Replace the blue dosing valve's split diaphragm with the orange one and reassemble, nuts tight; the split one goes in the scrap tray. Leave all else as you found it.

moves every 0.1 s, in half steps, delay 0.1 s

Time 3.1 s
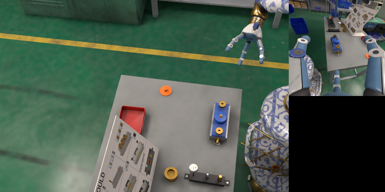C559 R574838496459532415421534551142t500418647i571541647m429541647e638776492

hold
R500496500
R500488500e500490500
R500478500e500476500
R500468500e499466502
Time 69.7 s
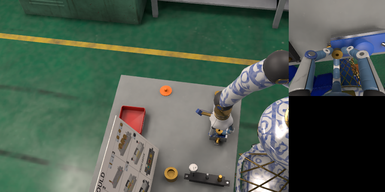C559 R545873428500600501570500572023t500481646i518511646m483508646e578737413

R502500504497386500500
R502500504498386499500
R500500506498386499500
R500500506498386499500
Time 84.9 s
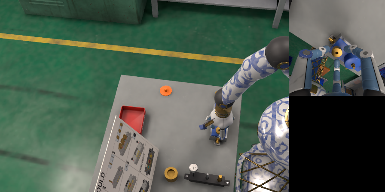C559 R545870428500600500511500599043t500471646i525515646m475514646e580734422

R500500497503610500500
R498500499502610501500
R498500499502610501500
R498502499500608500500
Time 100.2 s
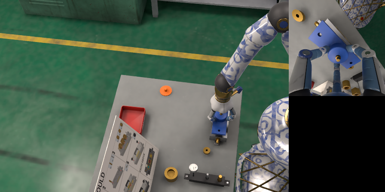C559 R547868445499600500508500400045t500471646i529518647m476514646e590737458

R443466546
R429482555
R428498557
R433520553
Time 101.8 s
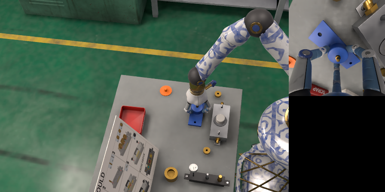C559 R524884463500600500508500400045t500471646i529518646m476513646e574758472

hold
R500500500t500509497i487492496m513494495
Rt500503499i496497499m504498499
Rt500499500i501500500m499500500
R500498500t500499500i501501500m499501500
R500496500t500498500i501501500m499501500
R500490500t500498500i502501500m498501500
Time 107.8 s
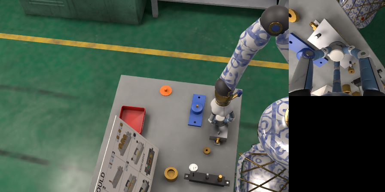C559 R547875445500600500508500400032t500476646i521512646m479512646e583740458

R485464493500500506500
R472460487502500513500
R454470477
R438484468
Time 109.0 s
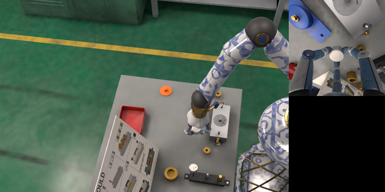C559 R521875431494600501508501400032t500477646i520513646m479512646e570749452

R500538500500500494500i490492495
R500526500499500489500
R499518502499500492500t500507497i491493496m508496497
R500512500t500506498i493495497m506497498
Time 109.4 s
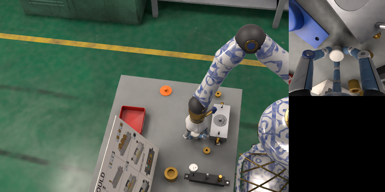C559 R520884431498600500508500400032t500477646i520513646m479512646e564756453

hold
R500502500500500500500
R500502500
hold
Rt500507497i491494496m508497497
Rt499508497i490493496m509496497
Rt500506498i492494497m507497498
Rt500502499i497498499m502499499
Rt500499500i501500500m499500500
Rt500498500i501501500m499501500
R500500500500502500500t500498500i502501500m498501500
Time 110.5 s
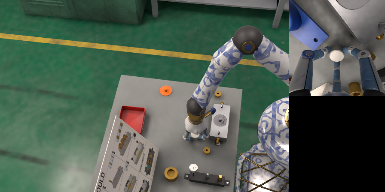C559 R520886431500600500508500400034t500475646i521513647m478513646e563757453

R500496500500500500500t500498500i502501500m498501500
R500490500t500495500i505503500m495503500
R503476500500498506500t500494500i506503500m495503500
R503460500500500513500t500495500i505502500
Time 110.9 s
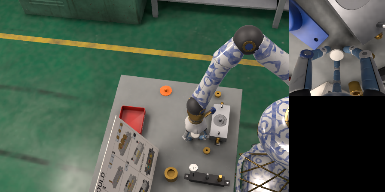C559 R520885431499600500508500400042t500471646i524515647m475515646e563757453

R507442504501500511500t500497500
R513434509
R528440516
R544454522
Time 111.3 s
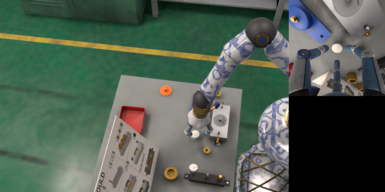C559 R522873432493600501508501400050t500467646i528517647m472516646e571747452

R556472527e552468516
R563486530
R566496533500500497500
R565500532501500496500
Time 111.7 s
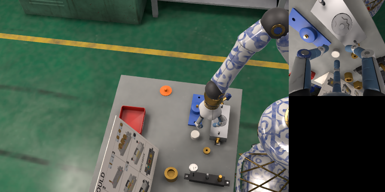C559 R533868437493600501508501400050t500467646i528517647m472516646e583739454

R558504528499500492500
R546506523498500487500
R530508515
R516510509500500494500
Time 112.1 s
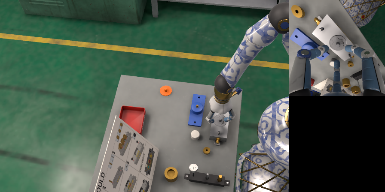C559 R546868444498600500508500400050t500467646i528517647m472516646e588737457

R507508504
R502504501
hold
hold
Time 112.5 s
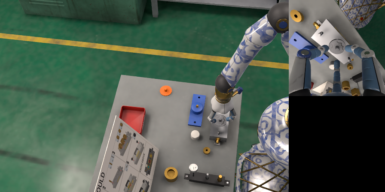C559 R547870444500600500508500400050t500467646i528517647m472516646e588738458

hold
R500510500t500505500i495497500m504497500
R500518500t500511500i490494500m509495500
R500522500t500504500i498498500m502499500
R500522500t500504499i494496498m506497498
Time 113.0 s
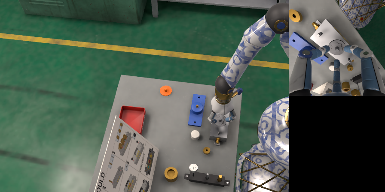C559 R547872444500600500508500400041t500472646i524515647m475514646e586739458

R502520501t500502500i498498500m502499500
R500514500t500504500i496498500m503498500
R501508498t500503501m502499501
R501504498t500501500m501499500
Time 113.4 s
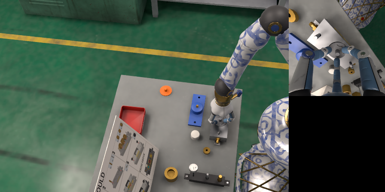C559 R547876445500600500508500400031t500477646i520511646m479512646e583741458

R500502500t500504499i494496498m506497498
Rt500501500i499499500m501500500
Rt500504499i496498499m504498499
Rt500499501i502501501m499500501
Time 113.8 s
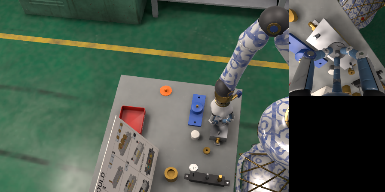C559 R547877444500600500508500400023t500480646i516509646m483510645e582741458

Rt500501501i499500501m500499501
Rt500503501i498498501m502498501
Rt500504500i496498500
Rt500505500i496497500m504498500
Rt500505500i495497500m504498500
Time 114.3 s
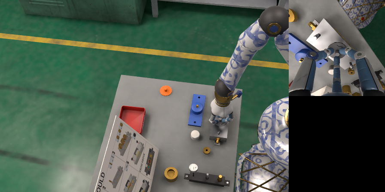C559 R547876444500600500508500400017t500484647i514508647m485509646e582741458

Rt500505500i500501500m504498500
Rt500501500i501501500m504498500
Rm504498500
Rt500502499i497498499m502499499
Rt500506497i492495496m505497497
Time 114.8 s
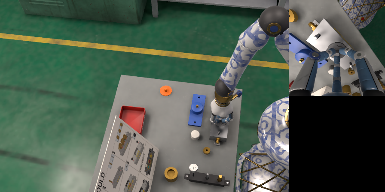C559 R547876444500600500508500400012t500487647i514508647m489506647e582741458

Rt500509497i490494495m507496496
Rt500508497m507496496
Rt500507497
Rm507495496
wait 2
R500496500
R500490500
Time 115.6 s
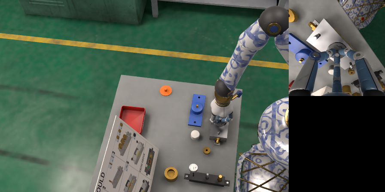C559 R547876444500600500508500400009t500488647i511507646m490506646e582741458

R500480500
R497472500500500503500
R489462501502502513500
R476456500505504522500
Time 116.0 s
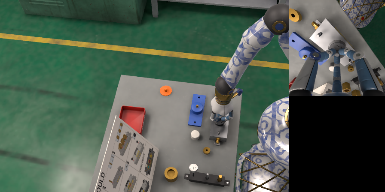C559 R547872445498600500508501400009t500488647i511507646m490507646e586739458

R451464502506504526500
R424478506505504528500
R404490508504504529500t500506497i494495497m506494496
R397496507504504529500i494494497
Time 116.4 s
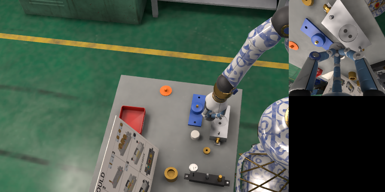C559 R537865445482598504505505400009t500488647i511507646m490507646e589734450

R393500506503504521500
R390500509501504511500t500507497
R387500512499504507500
R389498510499504504500
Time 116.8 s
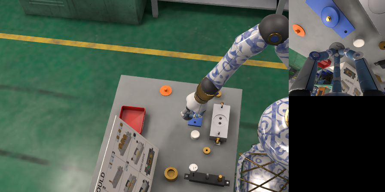C559 R511865447468594506501507400009t500488647i511507646m490506646e580739447

R389500507499504504500
R389500507499504504500
R389500510499504504500
R390500509499504504500
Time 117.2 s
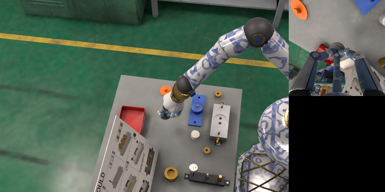C559 R488865448466594506498506400009t500488647i511507646m490506646e570750455

R389502507498504506500
R389502507e449580507
R397504507499504504500
R408506506499504504500
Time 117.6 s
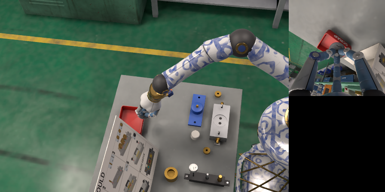C559 R465865450465593505495504400009t500488647i511507646m490506646e559765457

R428514504500504503500
R451524502500504500500
R475524502
R492520501i495494496m505494496
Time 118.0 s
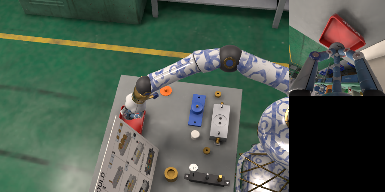C559 R451868451465594505492503400009t500488647i511507646m490506646e551781453

R499510502
hold
hold
R500500500
hold
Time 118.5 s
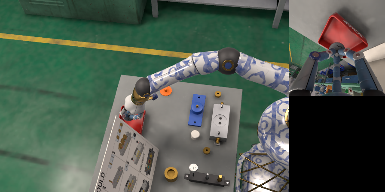C559 R451870451464593506492503400009t500488647i511507646m490505646e550784453

hold
hold
R506510500t500508496i496494497
R510522498498500499500
R507530498
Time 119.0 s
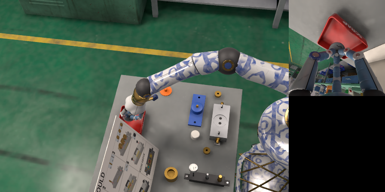C559 R451872451464593506492503400009t500488647i511506646m490505646e550784453

R504534498500500497500
R501534498500500497500
R500528500
R500522500
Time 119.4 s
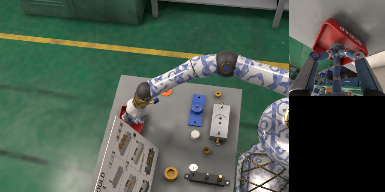C559 R452878451466594505492503400009t500488647i511506646m490505646e549788453

R500514500
R500510500
hold
R500502500
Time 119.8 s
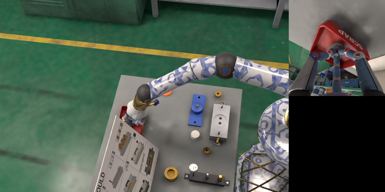C559 R452882451466594505492503400009t500488647i511506646m490505646e548790452

hold
hold
Rt500504498i498497499m502497499
Rt500499500i500500501m501500500
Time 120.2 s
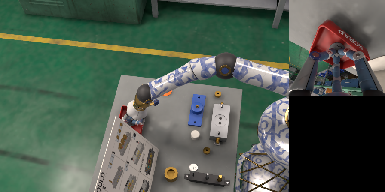C559 R452882451466594505492503400009t500488647i511506646m489505646e548791452

Ri501501500m499500500
Rt500499500i502501500m499501500
R500496500t500498500m498501500
R500490500500502500500t500497500i503501500m498502500
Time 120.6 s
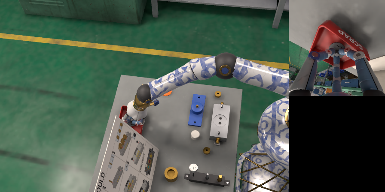C559 R452882451466594505492503400013t500486647i512507646m488506646e548791452

R502474501496510505500t500493500i506503500m494504500
R502458501494520508500i505503500m495503500
R502434501491526508500
R503420503489528504500m498501500
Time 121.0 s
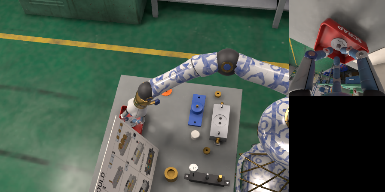C559 R452875451463593506483499402025t500479647i517510646m483509646e549786453

R513414516490528502500
R527422531492526501500
R544446550493526499500e539446531
R556470567493528499500
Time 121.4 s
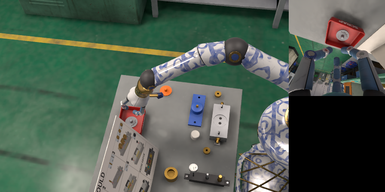C559 R456858455462592507463492407027t500479647i518511646m482510646e554772454

R561488573494528500500
R564496573496526499500
R564500573494526498500
R563500575494528498500
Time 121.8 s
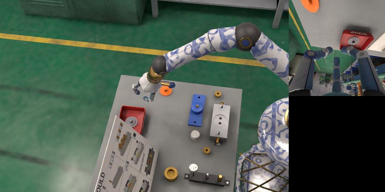C559 R469856470464593511446488417027t500479647i518511646m482510646e563762461

R564502576494528495500
R562504572492528491500
R557520569489528482500
R549540560487528476500
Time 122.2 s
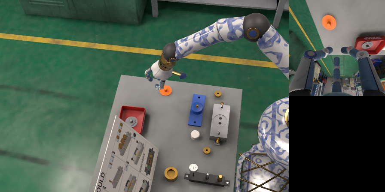C559 R482857486470595512429487430027t500479647i518511646m482510646e571758467

R530564542484528473500
R513576522484528473500
R503572508485528474500
R499558502487528476500
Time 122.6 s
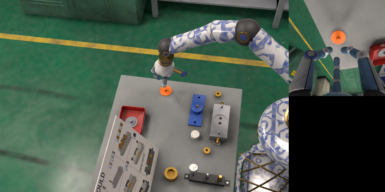C559 R488871494491599504415494448027t500479647i518511646m482510646e566770472

R500538500492518485500
R500522500
R500510500
hold
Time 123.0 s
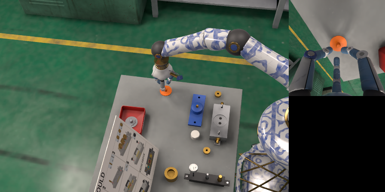C559 R489878494500600499410500457027t500479647i518511646m482510646e560783472

hold
hold
hold
R506508492
R509516487
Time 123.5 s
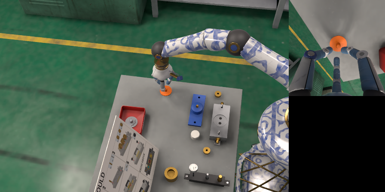C559 R488878494500600500410500457027t500479647i518511646m482510646e560783472

R508520488
R504524493
R501522498
R500516500
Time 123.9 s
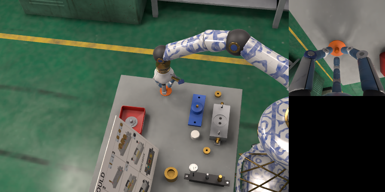C559 R490883491500600500410500457027t500479647i518511646m482510646e560783472

R500508500
R500504500
hold
hold
Rt500500499
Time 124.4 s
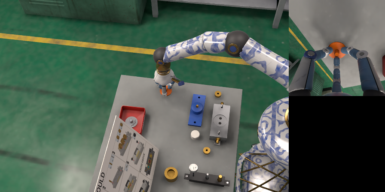C559 R490885491500600500410500457026t500479647i518511646m482510646e559785472

Rt500506499i496498500m504498500
Rt500505500
Ri496498500
Rt500504500i496497500m504498500
Rt500505500i496497500m504498500
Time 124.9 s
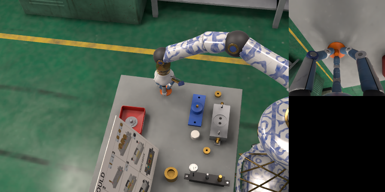C559 R490885491500600500410500457019t500483647i516509647m485508646e560785472

Rt500501500i496497500m504498500
Rt500499500i495497500m504498500
Ri495497500m504498500
Ri495497500m505498500
Rt500502499i498499499m502500499
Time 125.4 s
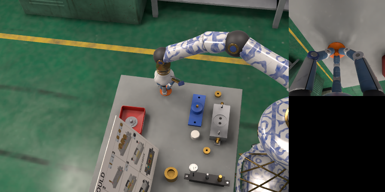C559 R490885491500600500410500457012t500484647i512506648m489506647e560785472

Rt500505498i494497497m506498497
Rt500509496i490495494m509495494
Rt500508497
Rt500507497
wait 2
R502498501
R500492500
R499480502
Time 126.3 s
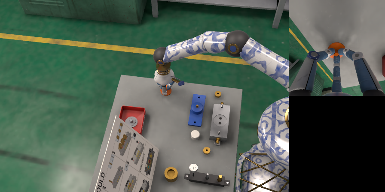C559 R490885491500600500410500457009t500486646i510506646m490505646e560785472

R500470500502498501500
R503456500507488511500e522450508
R503442500512476520500
R504424498513470524500
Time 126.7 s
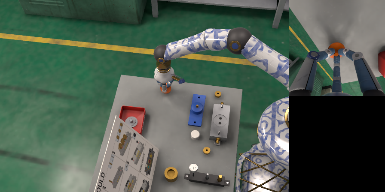C559 R490879492497600502411498454009t500486646i509506646m491505646e562779472

R507412495516470524500
R516410487517472523500i493494496
R532418475519472521500
R552446458514470515500
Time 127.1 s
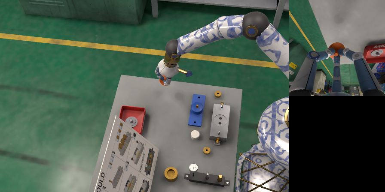C559 R491862491478597511424490436008t500486646i509506646m491505646e573758471

R569474443510472506500
R577492437508472499500
R579498436507472495500
R579500436504472493500
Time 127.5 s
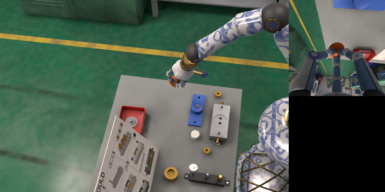C559 R504854480468593515440492420008t500486646i509506646m491505646e585742462

R579502436504472493500
R579502436504470493500
R579500436505470494500i495494496m506495496
R577500437505472494500
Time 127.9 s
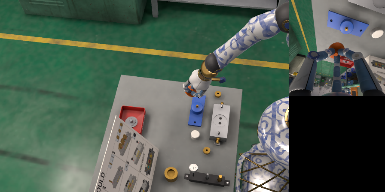C559 R521854466468594512458498409008t500486646i509506646m491505646e593733454

R579502436503472490500
R576504436500472482500
R572510440496470473500
R557532452495470469500
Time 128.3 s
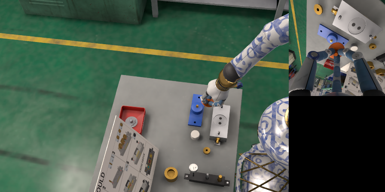C559 R537854453472596509478503403008t500486646i509506646m491505646e601727446

R541554464493470468500e456532555
R520560480493470468500e440548570
R504552493493472471500
R500538497496482483500
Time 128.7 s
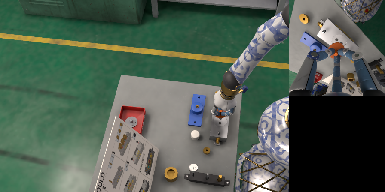C559 R547863445492600502500502400008t500486646i509506646m491505646e595733455

R500522500
R501510498t500508496i495494497m505495497
hold
R499500502
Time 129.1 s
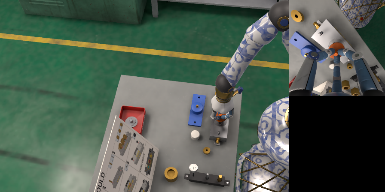C559 R547869444500600500508500400008t500486646i509506646m491505646e589738460

hold
hold
R500500500t500506497i496495497m504495497
Ri498496498m503496498
hold
